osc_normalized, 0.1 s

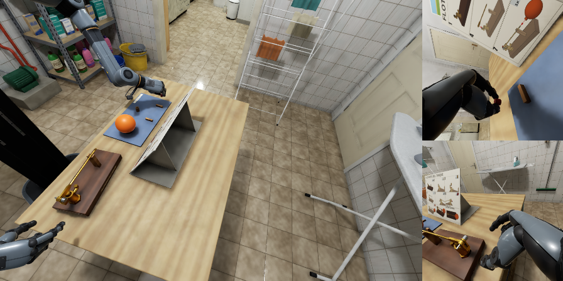R 583 -72 895, -40 59 -70, 87 49 -8, 40, tips 17 7 124, 27 85 125, 6 44 75, -13 40 67. L 334 631 849, -17 57 -81, -84 -51 -19, 2, tips 16 -33 124, 24 -58 125, 6 -44 68, -13 -42 60. Base. Camera 978 66 1510, -27 56 -78, 81 57 13

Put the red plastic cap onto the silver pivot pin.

[-0.011, 0.022, 0.000, -0.025, -0.020, 0.074, 0.16, 0.000, 0.000, 0.000, 0.000, 0.000, 0.000, 0.000, 0.000, 0.000, 0.000, 0.000, 0.000, 0.015, -0.091, 0.102, 0.019, 0.087, -0.080, 1.00, 0.000, 0.000, 0.000, 0.000, 0.000, 0.000, 0.000, 0.000, 0.000, 0.000, 0.000, 0.000, 0.000, 0.000, 0.000]
